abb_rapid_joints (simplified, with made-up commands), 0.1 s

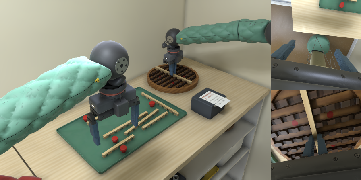R joints 105 41 -123 65 -70 74 11, 969 -463 48, 0 0 -100, 12 -99 0, 11. L joints 113 55 -86 134 -65 97 -99, 507 181 297, 0 0 -100, 0 -100 0, 110. Torso joints 609. Camera 32 442 769, 69 -48 -54, -59 -81 -4
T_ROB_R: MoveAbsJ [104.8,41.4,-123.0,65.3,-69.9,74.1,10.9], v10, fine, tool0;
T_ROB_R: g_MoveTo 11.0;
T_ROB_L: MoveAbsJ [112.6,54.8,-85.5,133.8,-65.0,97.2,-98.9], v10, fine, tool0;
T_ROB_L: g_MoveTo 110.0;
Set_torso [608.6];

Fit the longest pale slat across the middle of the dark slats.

T_ROB_R: MoveAbsJ [104.6,41.3,-122.9,65.1,-69.9,74.1,10.7], v20, fine, tool0;
T_ROB_R: g_MoveTo 26.0;
